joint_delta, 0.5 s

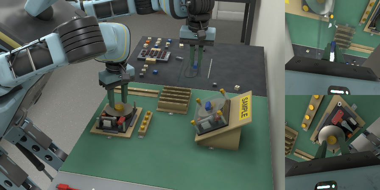R joints 152 6 -112 115 -69 63 138, 368 20 66, 1 0 -100, -65 -76 0, 39. L joints 133 23 -84 72 -84 103 -40, 608 149 178, 1 0 -100, -100 0 -1, 13. Torso joints 320. Base. Camera 715 -1060 765, -20 83 -51, 97 23 0

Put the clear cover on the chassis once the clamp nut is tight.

R510708502622470563437500 L498508526750553490743487
